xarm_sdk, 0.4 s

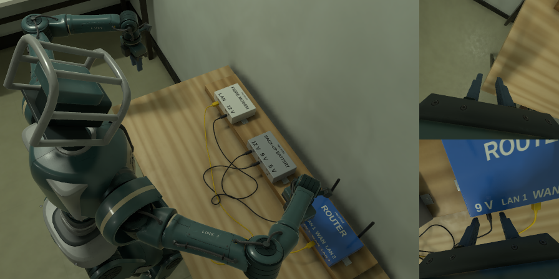R 485 -411 873, 0 0 -100, -20 -98 0, 45. L 418 402 959, 0 0 -100, 1 -100 0, 30. Base. Camera -56 -603 2033, 37 42 -83, 78 -63 3
right.set_servo_cartesian([485.5, -410.7, 873.4, -179.7, -0.2, -11.6])
right.set_gripper_position(349)
left.set_servo_cartesian([418.3, 402.1, 958.9, 179.9, -0.1, 0.3])
left.set_gripper_position(230)
base.move(0.0, 0.0, 0.0)

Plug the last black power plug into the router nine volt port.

right.set_servo_cartesian([425.8, -397.9, 928.2, -179.7, -0.1, -11.6])
right.set_gripper_position(506)
left.set_servo_cartesian([418.1, 402.2, 958.9, 179.9, -0.1, 0.3])
